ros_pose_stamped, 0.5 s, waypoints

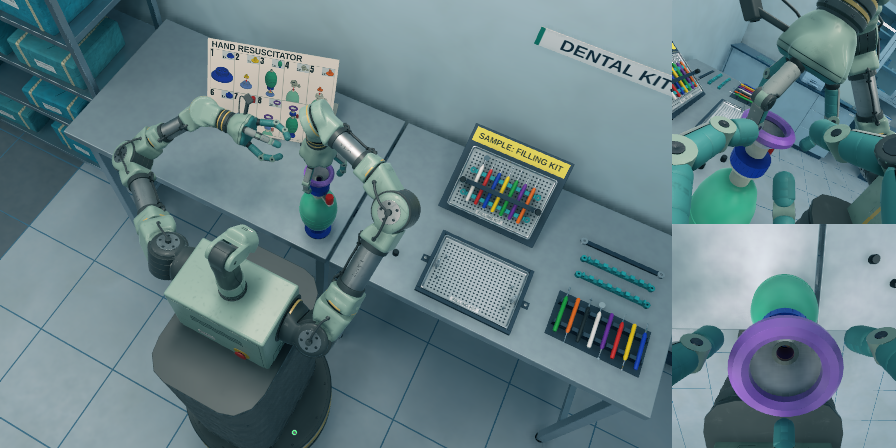R 416 -19 320, 2 0 -100, -49 -87 -1, 96, tips 0 -56 147, 49 28 147, -48 28 147. L 420 99 360, 0 -100 1, -52 1 86, 44, tips 0 29 146, 26 -15 146, -26 -15 147. Base. Camera -350 -415 1673, 43 19 -89, 46 -89 4
right_pose: {position: {x: 0.4156, y: -0.0185, z: 0.3198}, orientation: {x: -0.968, y: 0.252, z: -0.010, w: 0.002}}
right_gripper: {position: 0.0963}
right_thumb: {thumb_x: 0.0000, thumb_y: -0.0562, thumb_z: 0.1468}
right_index: {index_x: 0.0486, index_y: 0.0284, index_z: 0.1470}
right_middle: {middle_x: -0.0484, middle_y: 0.0282, middle_z: 0.1468}
left_pose: {position: {x: 0.4203, y: 0.0995, z: 0.3596}, orientation: {x: 0.679, y: -0.189, z: 0.191, w: 0.683}}
left_gripper: {position: 0.0436}
left_thumb: {thumb_x: 0.0000, thumb_y: 0.0294, thumb_z: 0.1461}
left_index: {index_x: 0.0259, index_y: -0.0147, index_z: 0.1463}
left_middle: {middle_x: -0.0261, middle_y: -0.0151, middle_z: 0.1467}
base: {forward: 0.0000, left: 0.0000, turn_left: 0.000}

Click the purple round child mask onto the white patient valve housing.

right_pose: {position: {x: 0.4155, y: -0.0184, z: 0.3703}, orientation: {x: -0.968, y: 0.252, z: -0.010, w: 0.002}}
right_gripper: {position: 0.1078}
right_thumb: {thumb_x: 0.0000, thumb_y: -0.0652, thumb_z: 0.1468}
right_index: {index_x: 0.0561, index_y: 0.0324, index_z: 0.1470}
right_middle: {middle_x: -0.0564, middle_y: 0.0322, middle_z: 0.1468}
left_pose: {position: {x: 0.4202, y: 0.0995, z: 0.3596}, orientation: {x: 0.679, y: -0.189, z: 0.191, w: 0.683}}
left_gripper: {position: 0.0435}
left_thumb: {thumb_x: 0.0000, thumb_y: 0.0303, thumb_z: 0.1461}
left_index: {index_x: 0.0259, index_y: -0.0142, index_z: 0.1463}
left_middle: {middle_x: -0.0262, middle_y: -0.0151, middle_z: 0.1466}
base: {forward: 0.0000, left: 0.0001, turn_left: 0.001}
